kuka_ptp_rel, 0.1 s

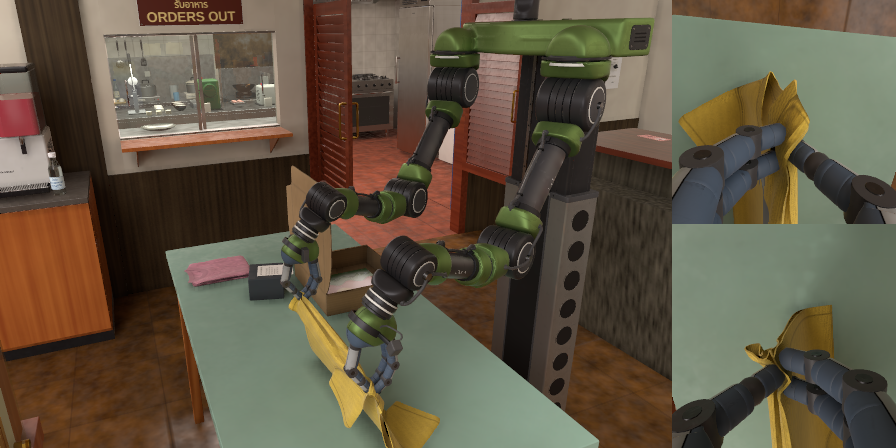R joints -26 36 73 -18 -73 -153, 682 30 203, -1 0 -100, -100 3 1, 0, tips 0 -8 144, 12 5 146, -12 5 146. L joints 19 34 77 14 -73 159, 695 410 202, 0 0 -100, 100 -4 0, 0, tips 0 9 146, 12 -7 147, -12 -8 147. Torso joints 692. Base. Camera 1082 1131 805, -38 -86 -34, -91 42 -2

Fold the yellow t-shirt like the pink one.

R: PTP_REL {A1 0.03, A2 0.69, A3 0.45, A4 0.11, A5 -1.07, A6 -0.40}
L: PTP_REL {A1 -0.01, A2 0.80, A3 0.29, A4 -0.08, A5 -1.05, A6 0.28}
